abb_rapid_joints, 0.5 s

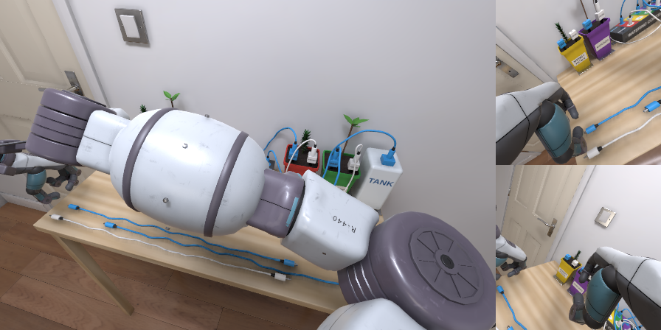R joints 128 32 -76 122 52 -76 70, 697 100 239, 24 20 -95, 88 37 30, 13, tips 24 34 133, 26 82 135, 9 55 93. L joints 137 76 -102 123 67 -67 52, 670 348 59, -10 0 -100, -100 1 10, 9, tips 24 -37 133, 26 -79 136, 8 -54 93. Torso joints 282. Base. Camera 357 -289 578, 74 18 -65, 25 -97 2
T_ROB_R: MoveAbsJ [128.3,32.3,-75.8,121.5,51.8,-75.7,69.7], vmax, fine, tool0;
T_ROB_R: g_MoveTo 13.4;
T_ROB_R: Set_thumb [24.1,34.3,133.2];
T_ROB_R: Set_index [25.8,81.6,134.9];
T_ROB_R: Set_middle [8.6,54.6,93.2];
T_ROB_L: MoveAbsJ [136.8,75.7,-101.8,122.9,67.2,-66.7,52.1], vmax, fine, tool0;
T_ROB_L: g_MoveTo 8.8;
T_ROB_L: Set_thumb [24.5,-37.5,132.9];
T_ROB_L: Set_index [26.4,-79.3,135.5];
T_ROB_L: Set_middle [8.4,-53.9,93.3];
Set_torso [282.4];
Set_base [0.0,0.0,0.0];

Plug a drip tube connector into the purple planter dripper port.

T_ROB_R: MoveAbsJ [128.3,32.4,-75.7,121.6,51.9,-75.6,69.7], vmax, fine, tool0;
T_ROB_R: g_MoveTo 13.9;
T_ROB_R: Set_thumb [24.4,34.0,133.1];
T_ROB_R: Set_index [25.2,82.3,135.0];
T_ROB_L: MoveAbsJ [134.9,75.7,-102.5,123.2,64.3,-64.8,53.1], vmax, fine, tool0;
T_ROB_L: Set_thumb [24.3,-37.6,132.9];
T_ROB_L: Set_index [26.5,-79.4,135.3];
T_ROB_L: Set_middle [8.4,-54.0,93.5];
Set_base [0.1,-0.2,0.0];
